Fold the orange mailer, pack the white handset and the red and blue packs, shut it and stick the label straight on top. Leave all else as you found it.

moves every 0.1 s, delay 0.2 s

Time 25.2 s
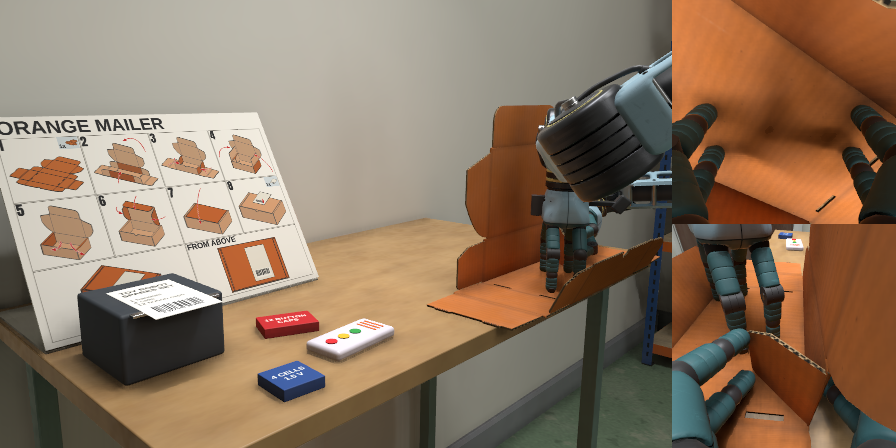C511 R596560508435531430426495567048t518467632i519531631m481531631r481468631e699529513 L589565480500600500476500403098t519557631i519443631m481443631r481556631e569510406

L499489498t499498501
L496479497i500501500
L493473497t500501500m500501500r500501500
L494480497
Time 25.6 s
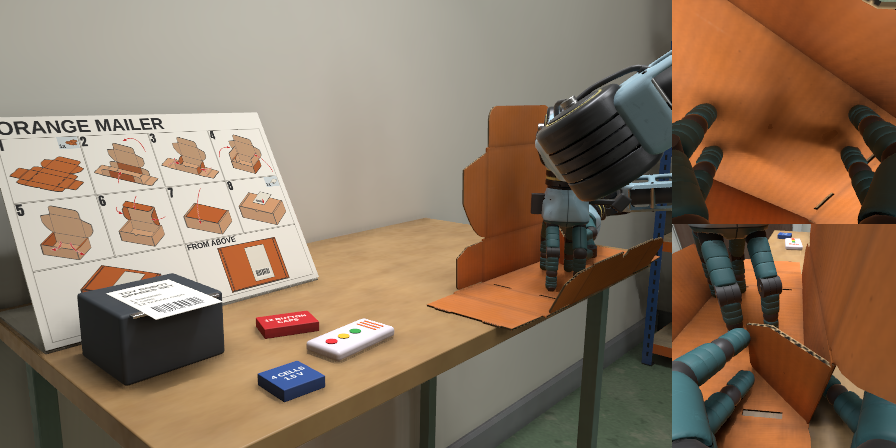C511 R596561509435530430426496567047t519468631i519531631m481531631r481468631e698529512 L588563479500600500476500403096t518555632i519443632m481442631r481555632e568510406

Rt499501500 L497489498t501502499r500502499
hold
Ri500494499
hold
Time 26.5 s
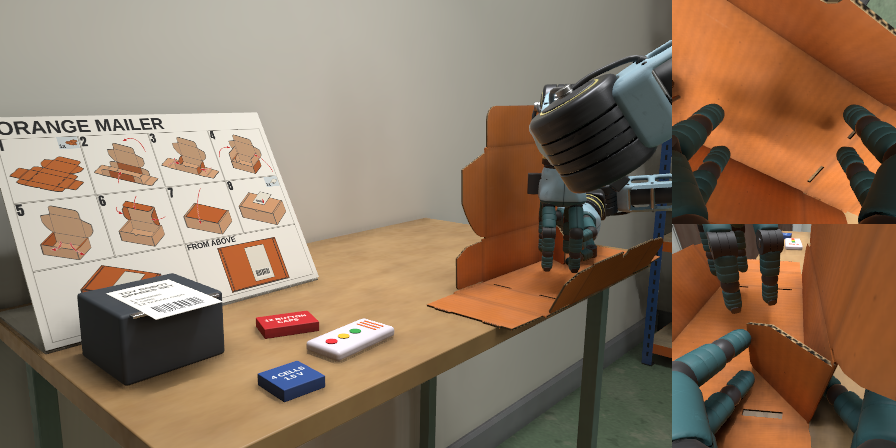C511 R596561509435530430426496567047t518468631i519532631m481531631r481468631e698529512 L586555477502600504471505404082t519549631i519450631m481450631r481549631e566507403

L490473471519523489500t500488500i500512500m500512500r500488500
L489474471519523488500t500497500i500505500m500506500r500494500
Rt500500501r500501501 L489476471520522488500t500486497i500521496m500522496r500479496
L491479468521520486500t500496499i500506499m500506499r500494499
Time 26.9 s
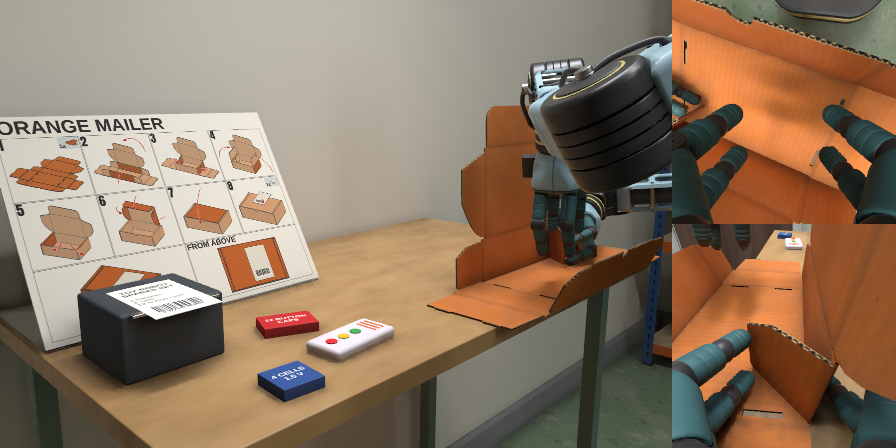C511 R596561509435530430426496567047t518468631i519532631m481531631r481468631e698529512 L583546468518596523450529419055t519534631i519464631m481464631r481535631e561504383

L496485463522514484500t500485497i500522495m500521495r500479495
L501490458522508481500t500505502i500494502m500493502r500507502
L505495454523504478500i500492502r500509502
Rt500500499 L507500453523502477500
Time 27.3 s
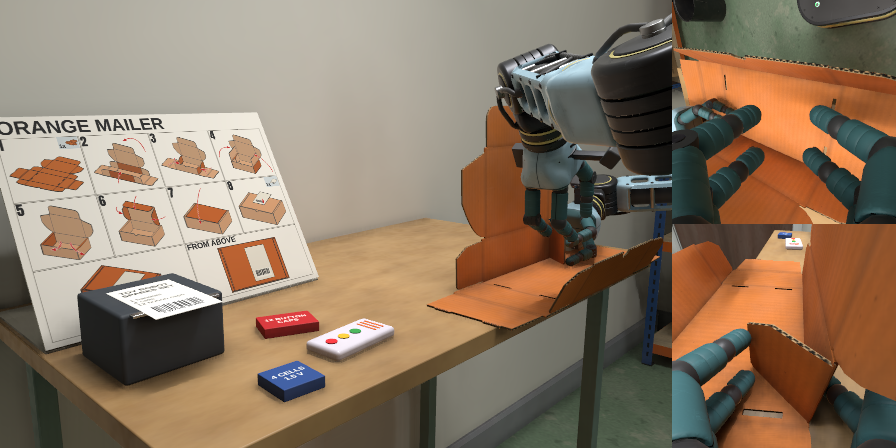C511 R596561509435530430426496567048t518468632i519532631m481531631r481468631e698529512 L582539457540583540442556441028t519524629i519479629m481480629r481520629e563498362

L509508455523500477500t500503500
L509518459522499477500m500498500
Rt501500500 L508531467520499479500
L504538477517499482500e508520500
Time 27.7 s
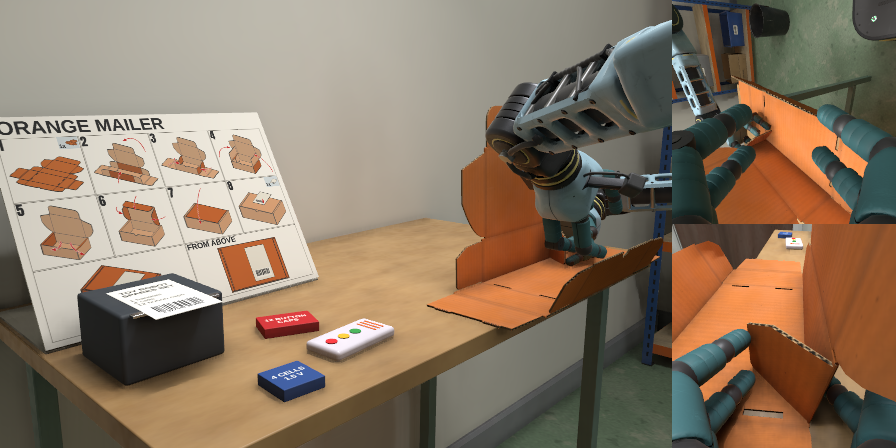C511 R596561509435530430426496567048t518468631i519532631m481531631r481468631e698529512 L584538444558560555456580459047t519532631i519469631m481469631r481531631e571487342

L493532496511499488500
Ri500493499 L481520515506500494500
L473508529
L472503535
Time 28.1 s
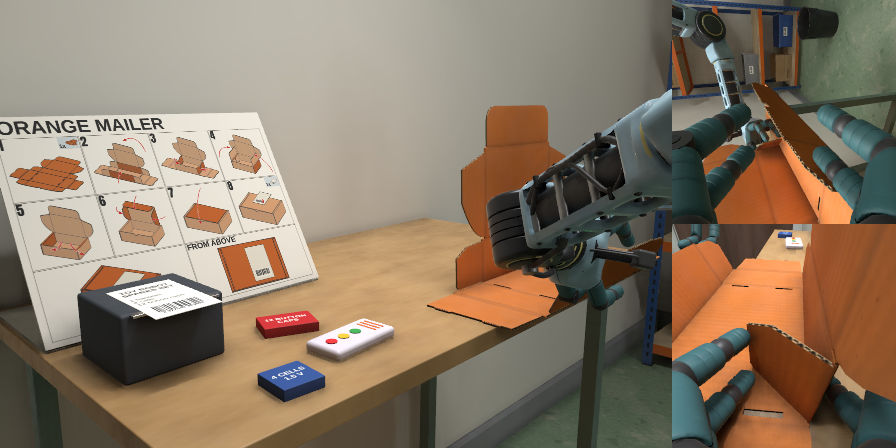C511 R596561509435530430426496567048t519468631i519532631m481531631r481468631e698529512 L586548435568533566476594477048t519532631i519468631m481468631r481532631e574490340

Rt499500500 L476500538
Ri500492499r500500499 L484500539
L498499538
L511499536
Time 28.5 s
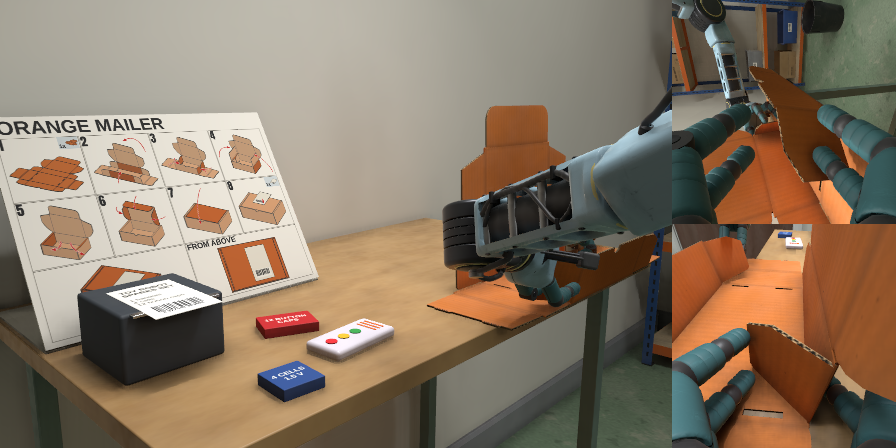C511 R596561509435530430426496567048t519468631i519532631m481531631r481468631e698529512 L576550448569530566478595479048t519532631i519468631m481468631r481532631e572502349

Rr500501500 L521499532e498509515
Rr500501501 L525499528e499507512
L527500526e499507511
Rt500501500i500493499 L524500522
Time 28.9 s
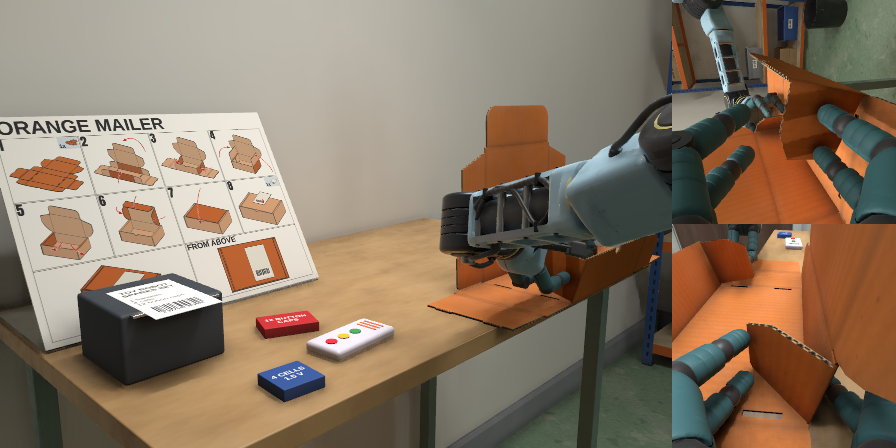C511 R596561508435530430426496567048t518468631i519532631m481531631r481468630e698529512 L579550460569531566478595479049t519533631i519468631m481468631r481532631e571508358

L504500503
L481500480
L462500464500499500500
L454501462499498501500
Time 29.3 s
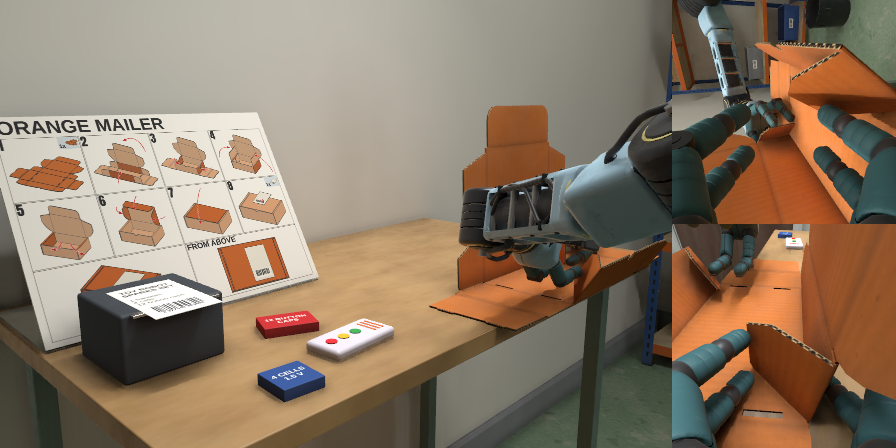C511 R596561509435530430426496567048t518468631i519532631m481531631r481468631e698529512 L584550465569531566478595479048t519532631i519468631m481468631r481532631e571510361

L447502475497494503500
Rr500502501 L442504490494490505500e491491504
L437505504492487507500e488494513
L437506513492485507500e487497520
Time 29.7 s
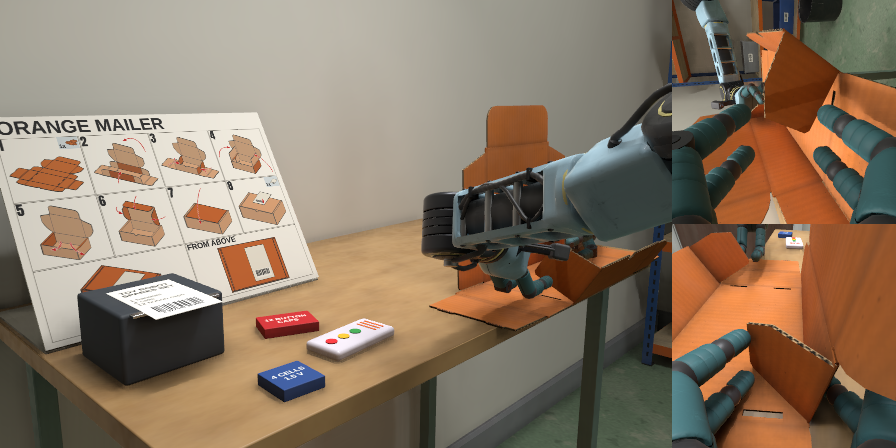C511 R596561508435530430426496567048t518468631i519532631m481531631r481468631e698529512 L568551454565533568477594476048t519532631i519468631m481468631r481532631e570506356

Rt501501500 L440506525494485505500e488503530
L446506535496486503500
Ri500493499 L458505542498488502500
L472505543499491501500
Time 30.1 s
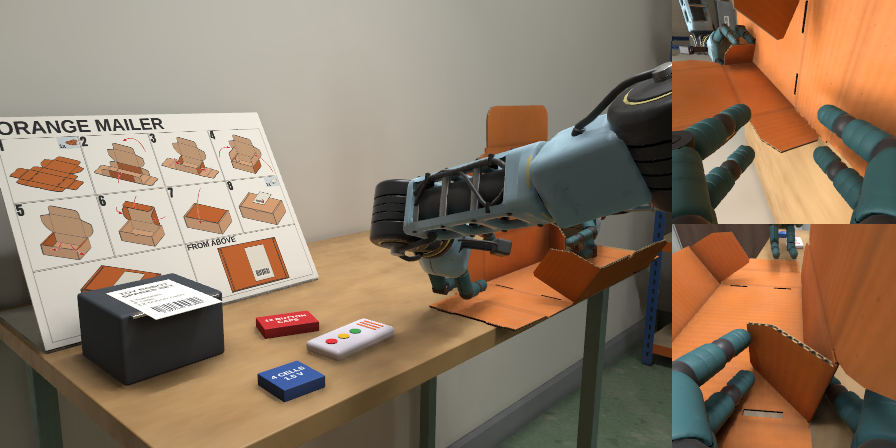C511 R596561509436530430426496567048t519468631i519532631m481531631r481468631e698529512 L547553459552543574476590465048t519532631i519468631m481468631r481532631e567505362

L495505535501496500500
L516505524502501499500
Rt499500500 L530503504502505499500
L536501487502507499500
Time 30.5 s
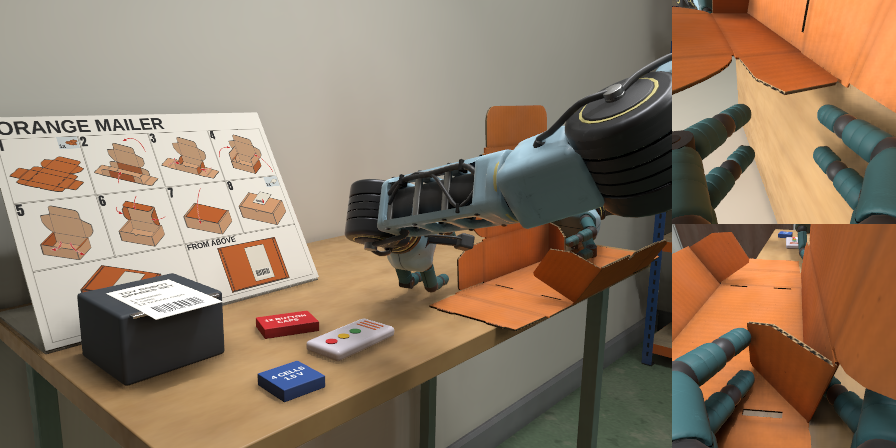C511 R596561509436530430426496567047t519468631i519532631m481531631r481468631e698529512 L538555472545543578479590462048t519532631i519468631m481468631r481532631e564508377

L537500475502509499500e506498472
L537500474502510499500e505497474
L536498484502511498500e503498485
L535496498502510498500
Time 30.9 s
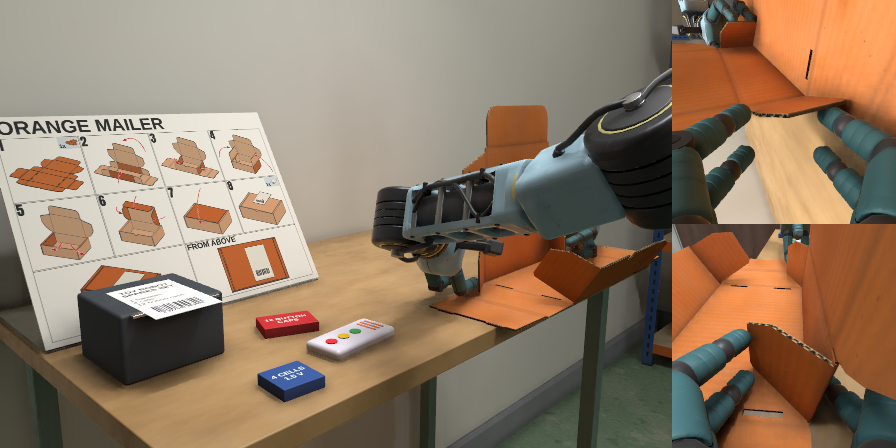C511 R596561509436530430426496567048t518468631i519532631m481531631r481468631e698529512 L551556469552541575477591467048t519532631i519468631m481468631r481532631e567509372

L534495511502509498500
L532495520502507498500
L530495524502505498500
L528495525502503498500
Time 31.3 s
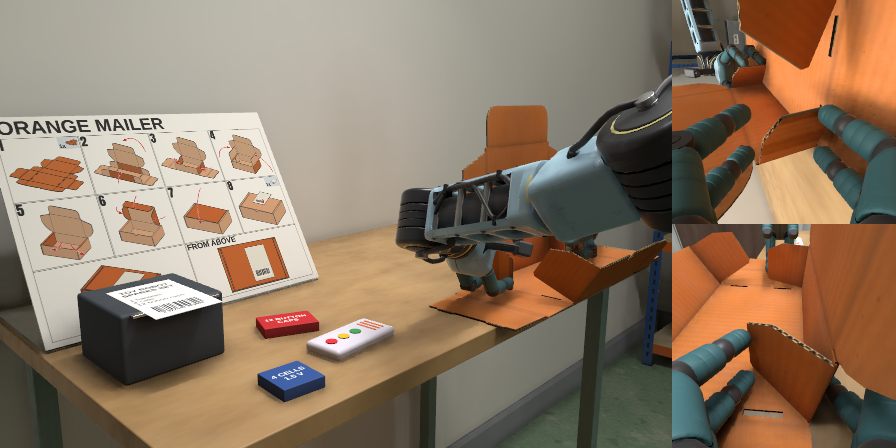C511 R596561509436530430425496567048t518468631i519532631m481531631r481468631e698529512 L561555467560539570475592471048t519533631i519468631m481468631r481532631e568509368

L527496525502501498500t500499500
L523496522
L506497506501501499500r500498500e499500504
Rr500502500 L486499486500502500500e496493496
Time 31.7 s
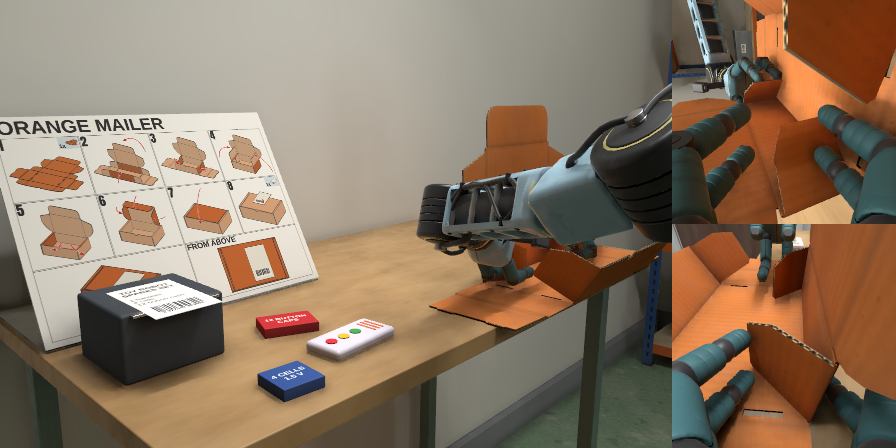C511 R596561509436530430425496567048t518468631i519532631m481531631r481468631e698529513 L573553476564535568476594474048t519532631i519468631m481468631r481533631e568512372

Rt501500500 L472500471499502501500
L467500466499502501500
L466500465499503502500
L467500467499503501500
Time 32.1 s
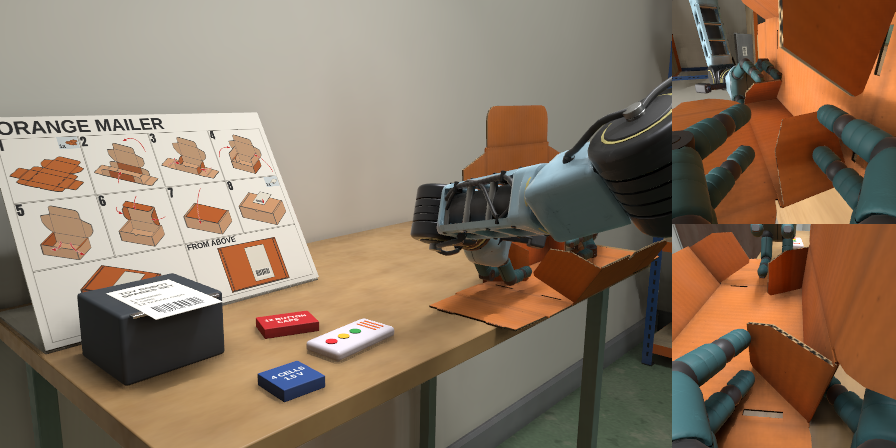C511 R596561509436530430426496567048t519468631i519532631m481531631r481468631e698529512 L568553472565536567475593474048t519532631i519468631m481468631r481532631e568511372

L477499476
L488499487
Rt499500500 Lr500501500
hold
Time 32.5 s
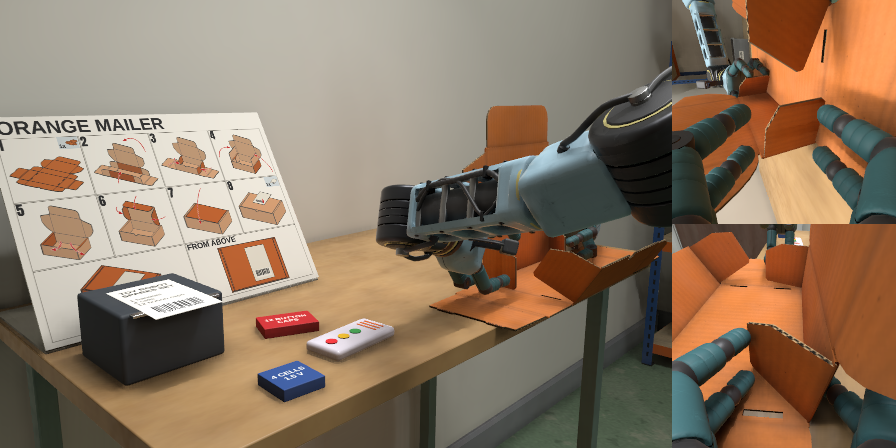C511 R596561509436530430426496567048t519468631i519532631m481531631r481468631e698529512 L559553463566537565474593474048t519532631i519468631m481468631r481532631e566509369

hold
L501498479501497501500
L501496457502494502500e508484455
L501494439503492502500e513474440
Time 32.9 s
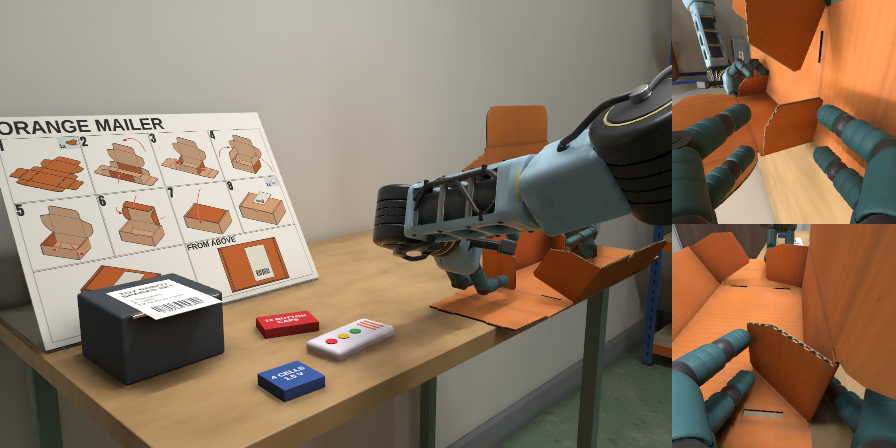C511 R596561509436530430426496567048t518468631i519532631m481531631r481468631e698529512 L558552462567537565474593474048t519532631i519468631m481468631r481532631e566508369

Rr500503500 L501494434503492502500e515467441
L501494434503491502500e515461447
Rr500503501 L501494435503491501500
L501497438504492501500
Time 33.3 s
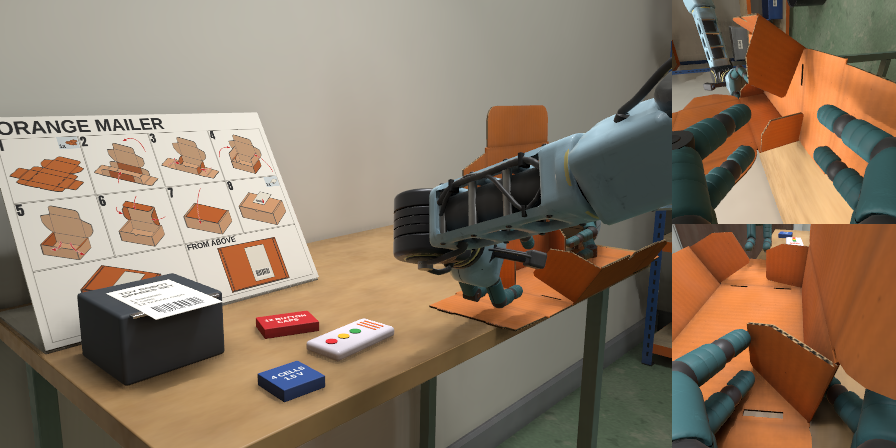C511 R596561508436530430426496567048t518468631i519532631m481531631r481468631e698529512 L558551445560537571473593474048t519532631i519468631m481468631r481532631e570501352

L501504444504493500500
L500522460504495498500
Rt501500500 L498540476505498496500
L498554488506500495500e512559519
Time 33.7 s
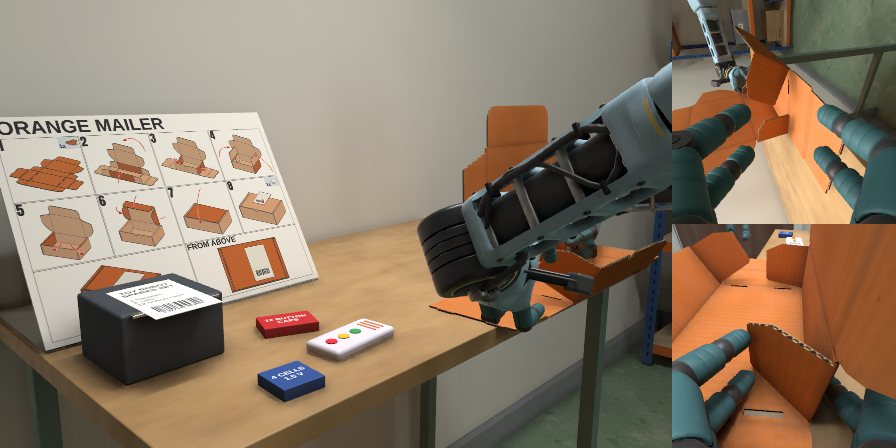C511 R596561508436530430426496567048t518468631i519532631m481531631r481468631e698529512 L558550422551535579475594475048t519532631i519468631m481468631r481532631e574486338

Rr500502500 L497560494506500495500e517571530
L499562497505500495500e516569541
L502559501504500494500
L506543512503500496500
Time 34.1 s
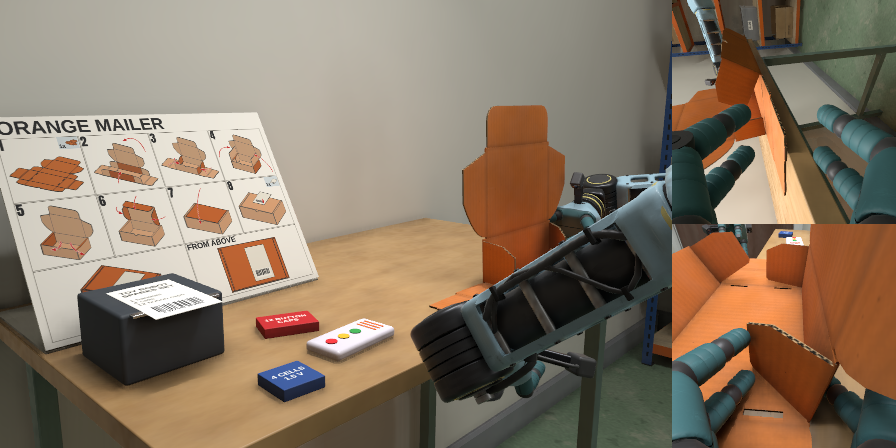C511 R596561508436530430426496567048t519468631i519532631m481531631r481468631e698529513 L556568417552526582480596482048t519532631i519468631m481468631r481532631e578501342

L510526523501500497500
Rt499500500 L512512531
L512502533499500500500
L508484524498501502500
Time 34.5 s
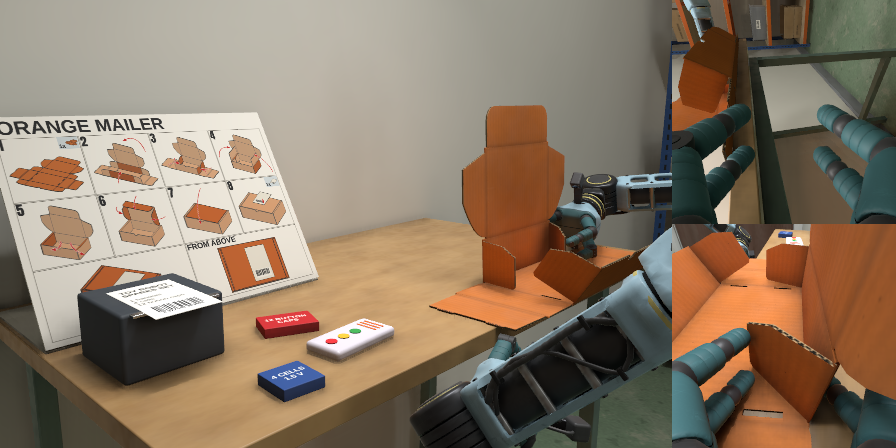C511 R596561509436530430426496567048t519468631i519532631m481531631r481468631e698529512 L558581421553520583485598486048t519532631i519468631m481468631r481532631e581517357

L503467514496502503500
L502454507494504505500e492466464
Ri500492498 L505450508492507506500e487461468
L510450513491512508500
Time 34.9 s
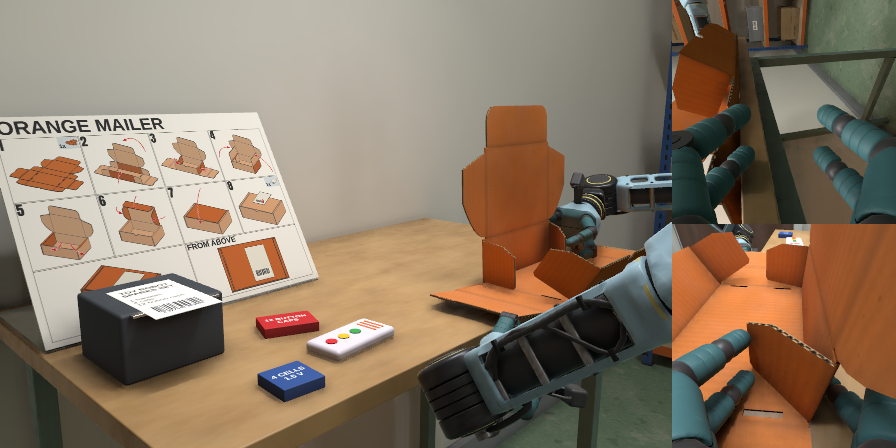C511 R596561508436530430426496567048t518468631i519532631m481531631r481468631e698529512 L560576429553523581483597483048t519532631i519468631m481468631r481532631e581516354

L511453519491516511500m500499500
L507461527496518513500
Rt501500500i500491499 L502470535500516513500
Rr500503500 L502480539501508506500m500498500
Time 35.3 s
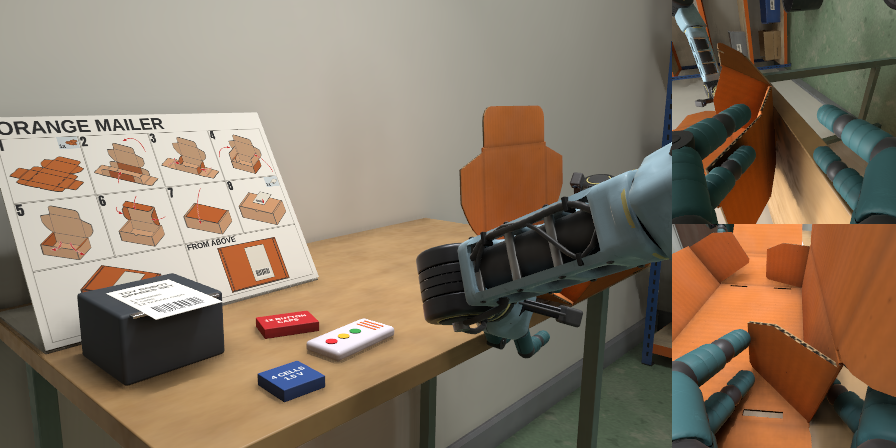C511 R596561509436530430426496567049t518468631i519533631m481531631r481468631e698529513 L563560433561538570470592477048t519532631i519468631m481469631r481532631e577504346

Ri500490499 L505487537498498497500m500497500
L511494527494488485500
Ri500490499 L517500516491482476500
L521505507491479470500
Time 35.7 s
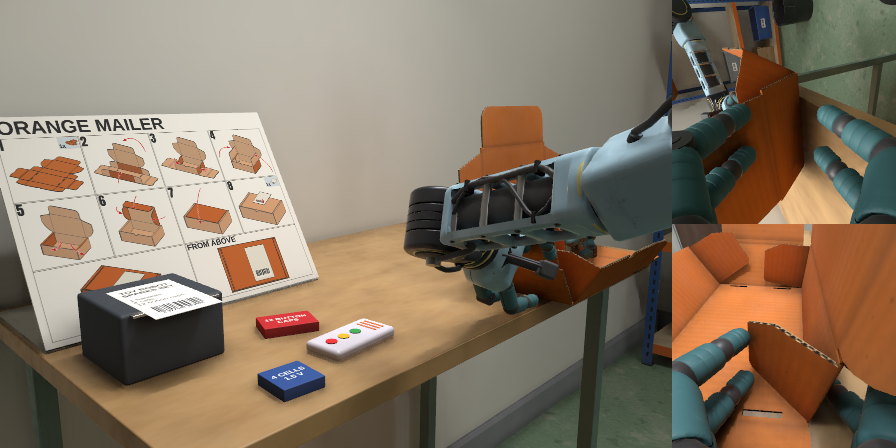C511 R596561509436530430426497567049t519468631i519533631m481531631r481468631e698529513 L564554444564542564462590480048t519532631i519468631m481470631r481532631e573505352

Rt500501500i500490499 L522508502491478468500i500499500m500500501e513502486
L522509500491477467500m500501500
Rt499501500 L522510500492477467500
L524510502496475470500e534514482
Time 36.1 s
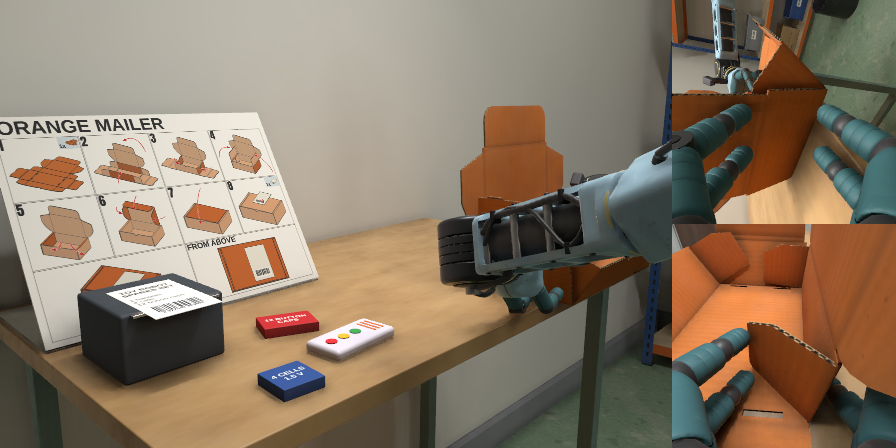C511 R596561508436530430426496567049t519468631i519532631m481531631r481468631e698529512 L571554449559528576503593463047t519532631i519469631m481467631r481532631e576507350

L523509505501473475500e548522482
Rr500504500 L518503507502474484500e550520482
L511495508501478494500e542512484
Ri500490499r500504501 L504487510498484503500e526501486
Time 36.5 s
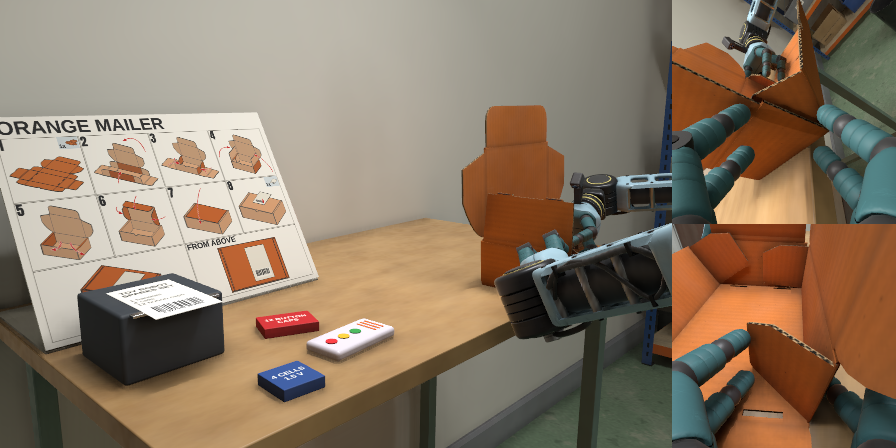C511 R596561508436530430426496567048t518468631i519532631m481531631r481468631e698529512 L578557450541514590545583467048t519532631i519467631m481468631r481532631e585510344

L501482511494489510500
L500480514487497516500
Ri500490498 L502480515480505521500
Rt501501500 L504483515474512523500r500499500e434447510
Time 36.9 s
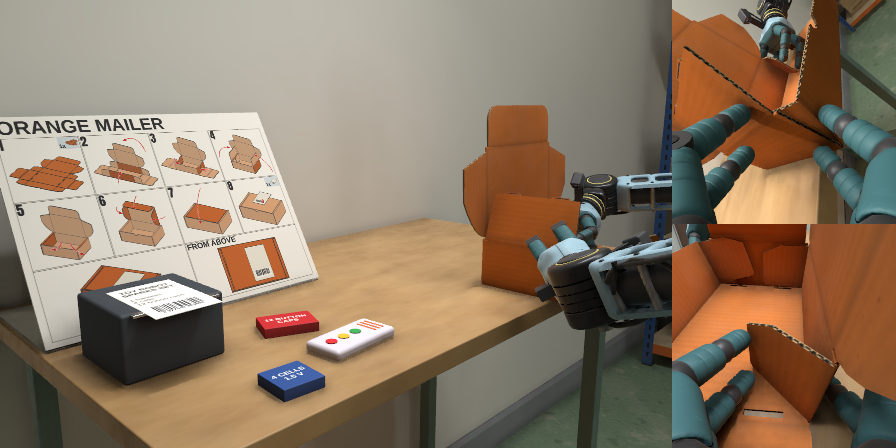C511 R596561508436530430426496567048t518468631i519532631m481531631r481468631e698529512 L580554452525516596549583473049t519533631i519468631m481468631r481532631e596512338

Rr500503500 L505488514471515521500
Ri500491498 L504493513469515520500t500496500i500505500m500505500r500494500
L503498512466514519500t500493499i500510499m500509499r500490499
L502502512464512519500
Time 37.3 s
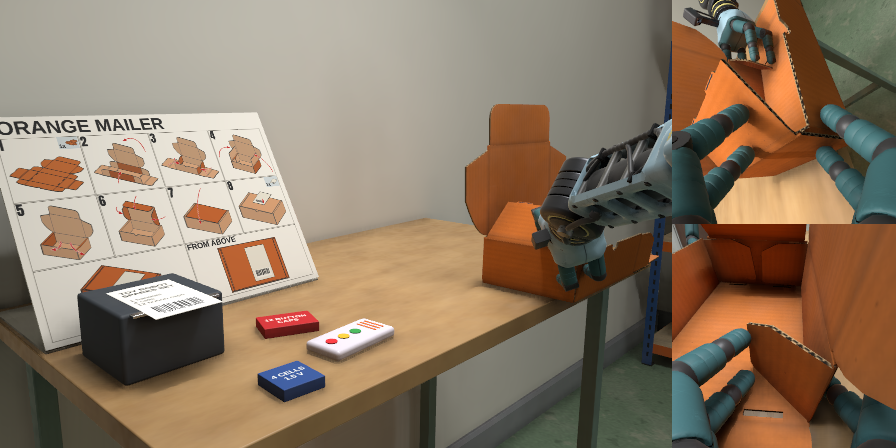C511 R596561509436531430426496567047t519468631i519531631m481531631r481468631e698529513 L582549457528551582522579443051t519534631i519467631m481468631r481534631e577497340

L501505512463510519500t500492499i500510498m500509498r500489498
L502509512463508519500t500493499i500506499
L502512511463506519500r500495499
L502516510465504518500t500498500i500499500m500502500r500497500
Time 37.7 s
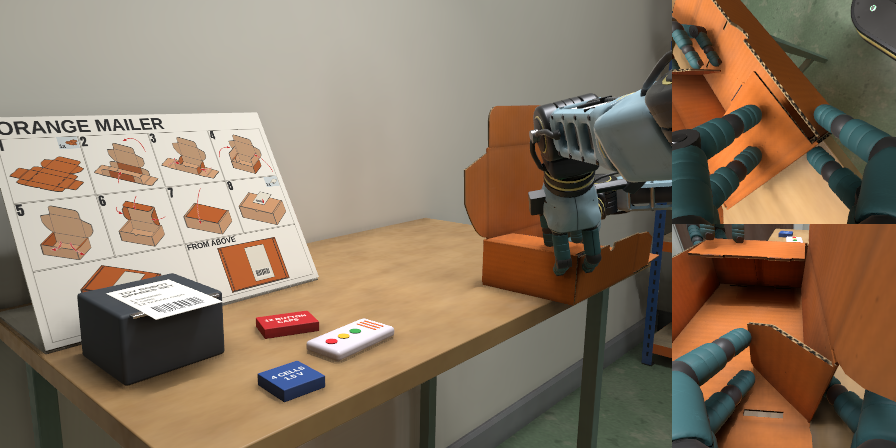C511 R596561508436531430425496567047t519469631i519532631m481531631r481468631e698529513 L583551460523583550498552415035t519528631i519477630m481475630r481526630e569501353

Rt499500500 L501520509467503517500t499501500i500497501m500500501r500499500e490510573
L500522507474502514500i500496501m500499501r500501500
L499521504482502510500t499501500i500496501m500499501
L498514502490501505500t500500501i500496501m500499501r500499501
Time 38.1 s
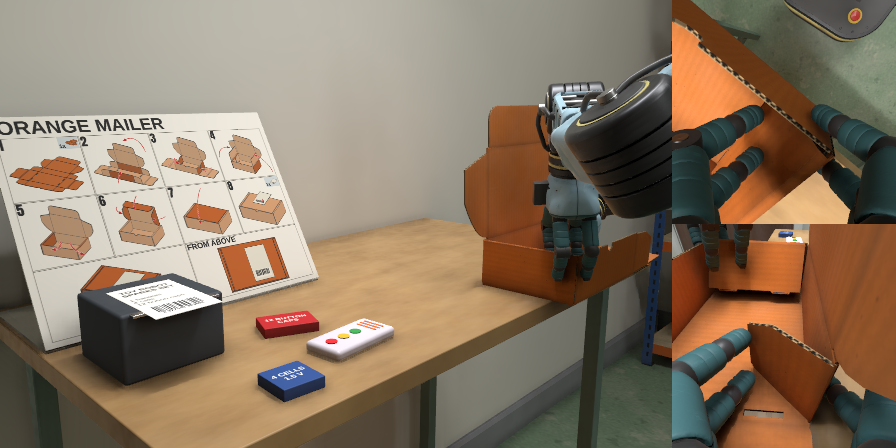C511 R596561508436531430426496567047t519469631i519532631m481531631r481468631e698529512 L584555461508598517487518402033t519527630i519478630m481476630r481527630e565509378

L498508501t500500501m500499501
Ri500492498 Lr500499500
Ri500492499 Li500498500
Rt501500500
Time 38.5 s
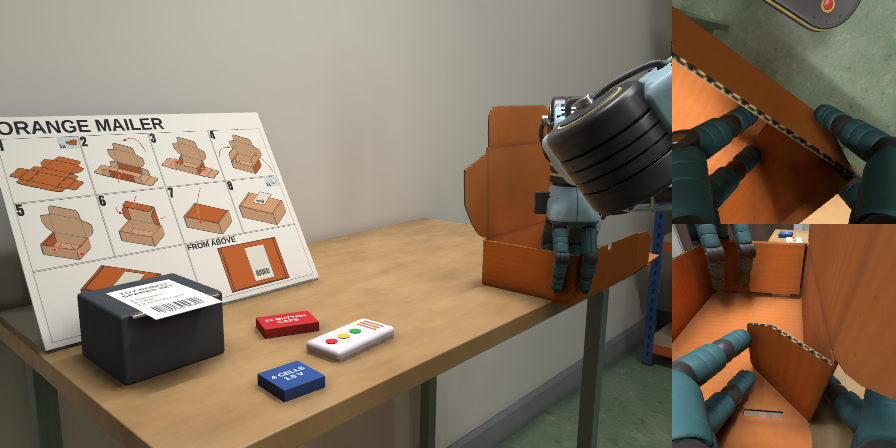C511 R596561509436530430426496567047t518468631i519531631m481531631r481468631e698529512 L584561462501600500485501401040t519530631i519473631m481473631r481530631e565510388

Lt500497499i500503499m500504499r500493499
L497501498t500487497i500518495m500519495r500478495
L497501497t500486496i500520494m500521493r500476493
L497501497t500485496i500519494m500522493r500475493
Rt500499500 L498501498t500486496i500512496m500520493r500476492
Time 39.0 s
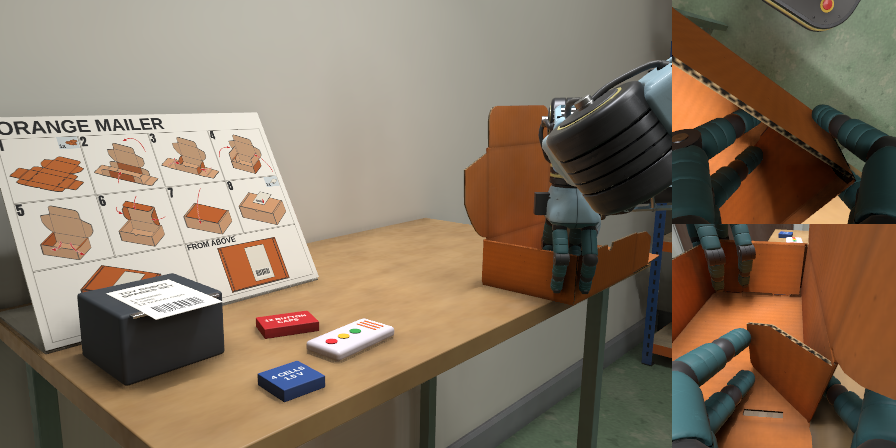C511 R596561509436530430426496567047t519468631i519532631m481531631r481468631e698529512 L584561462501600500485500401028t519526630i519481629m481478630r481526630e565510388

L498501497m500522492r500476492
Ri500493499 L498501497t499489497i500505499m500524491r500476491
L498502496t499489497i500505498m500526489r500475490
L497502496t499489496i500507496m500528487r500475489
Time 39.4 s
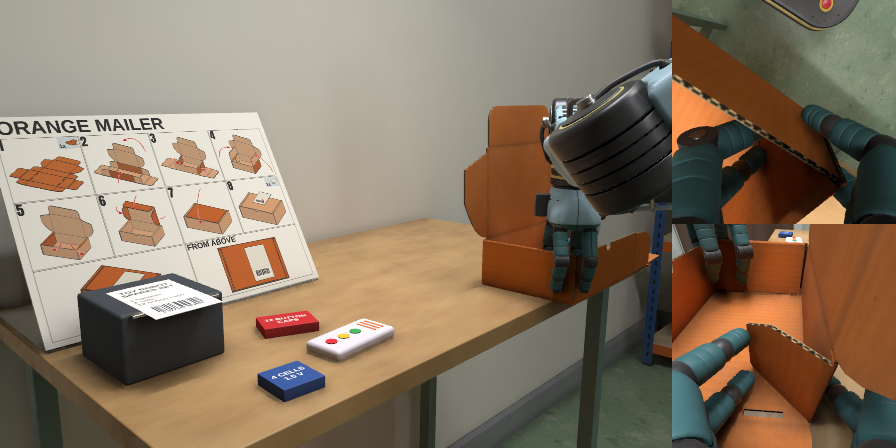C511 R596561509436530430426496567048t519468631i519532631m481531631r481468631e698529513 L584561460500600501484501401009t519520629i519495625m481478630r481522630e565509387

Rt499500500 L497503495i500508496m500530487r500474489
L497503494t500489495i500509494m500532485r500474488
Rt499501500 Lt500488496i500511494r500473488
Li500512493m500534483r500473487
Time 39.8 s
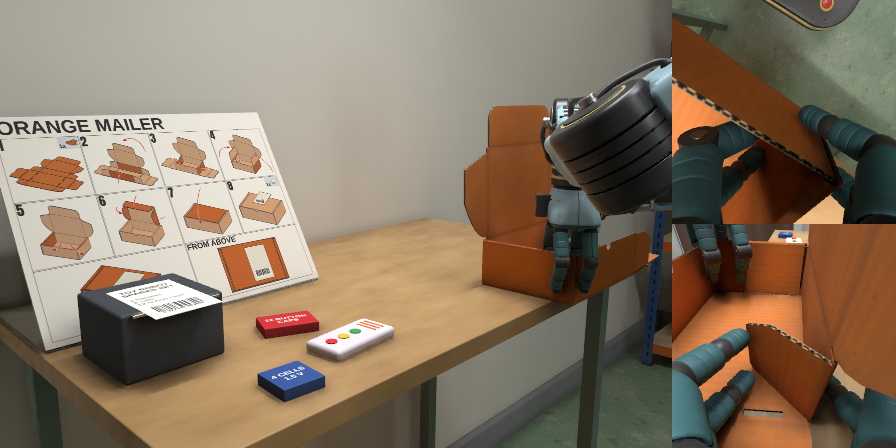C511 R596561509436530430426496567048t519467631i519532631m481531631r481468631e698529512 L584561460500600501484501401007t519518629i519495625m481478630r481520630e564509385

Lt499488496i500514492m500536482r500472486
Lt499488495i500515491m500537480r500471485
Rt501501501 Li500516490m500538480r500470485
Lt499487495m500539479r500469484
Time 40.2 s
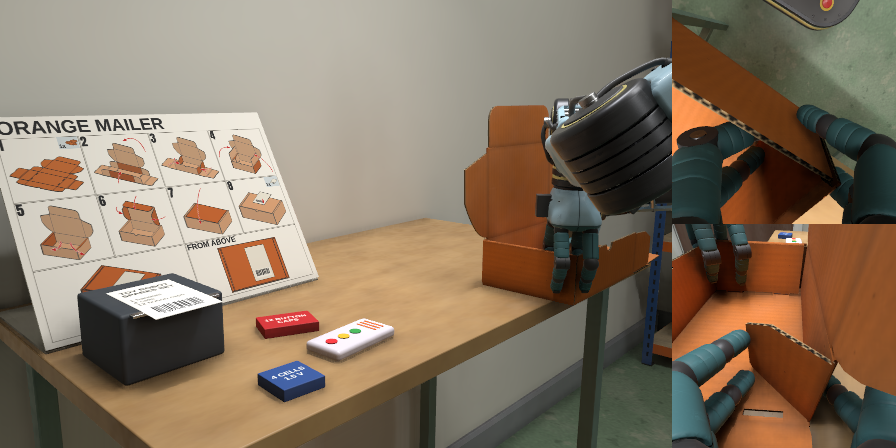C511 R596561509435530430426496567048t518468631i519531631m481531631r481468631e698529512 L584561460500600502484502401006t519517629i519494625m481477630r481519630e564509385

Rt501501500i500494499 Lt499486494i500518488m500540478r500469483
Li500519488m500541477r500468482
Lt499485493i500520486m500542475r500467481
Lt499484493r500466480
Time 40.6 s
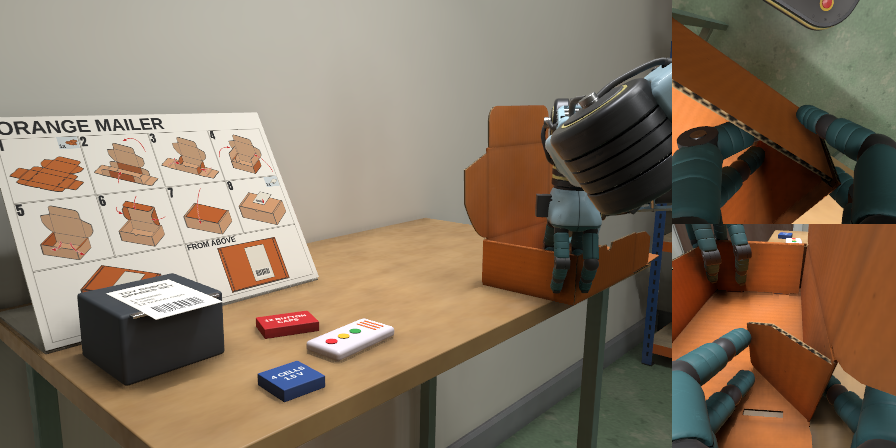C511 R596561509435530430426497567047t519468632i519531631m481531631r481468631e698529512 L584561460500600502484502401005t519516628i519495625m481477630r481519630e564509385

Li500521485m500543474r500465480
Lt499483492i500522484m500544472r500464478
Rr500504499 Lt499483492i500523483m500541474
Lt499483492i500525481m500528483r500466478
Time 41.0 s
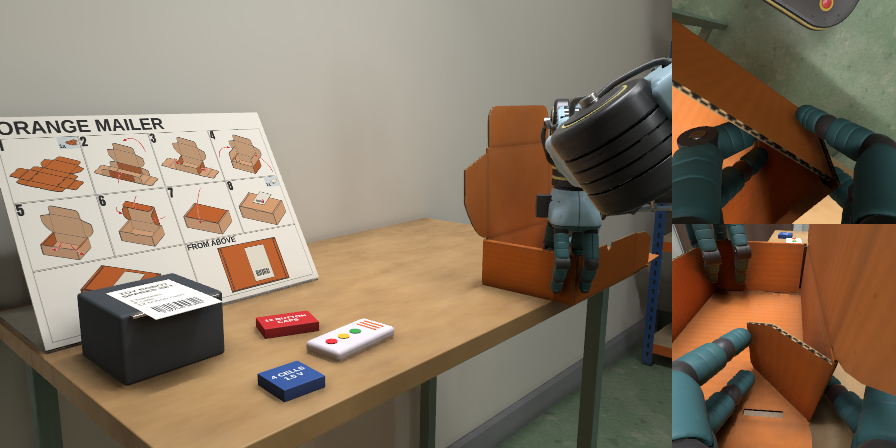C511 R596561509436530430426496567047t519468631i519531631m481531631r481468631e698529512 L584561459500600501484501401004t519515628i519495624m481483628r481517629e564509385

Ri500494499 Lm500523486
Rt499500499
hold
Rr500504500 Li500525480m500524485r500467479
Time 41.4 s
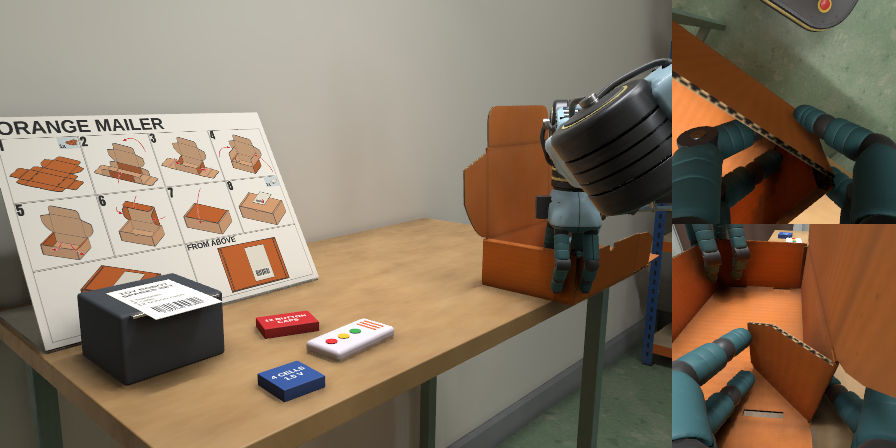C511 R596561508435530430426496567047t519469631i519532631m481531631r481468631e698529512 L584562459501600501485501401003t520514628i519495624m481491626r481515628e565509385

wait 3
Rt501500501r500504501 L497504499i500526479m500524486
L497507499
hold
Ri500494499
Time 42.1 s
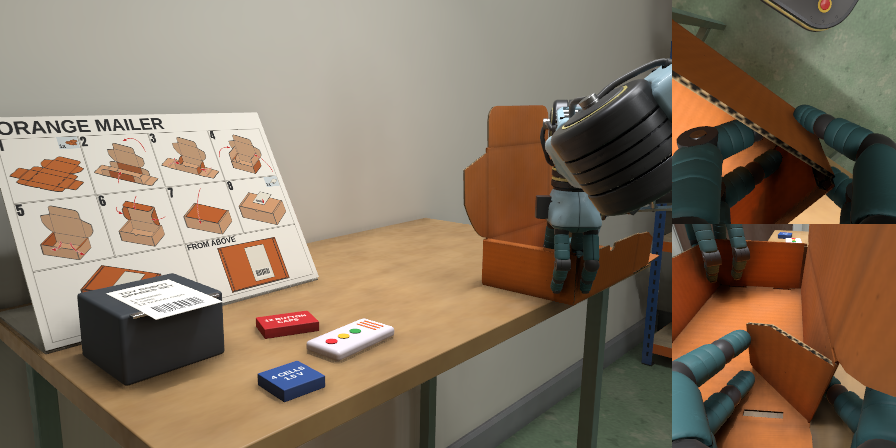C511 R596561508435530430426496567048t518468630i519532631m481531631r481468631e698529512 L584562459501600501485501401003t520514628i519495624m481491626r481515628e565509385

Rr500503500 Lt499482491i500520487m500526483
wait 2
Lt499491496i500511494m500514493r500482492
Rr500502500 L498506499t500501500i500501500m500501500r500501500
Rt499500500 Lt500502500i500498500m500498500r500502500
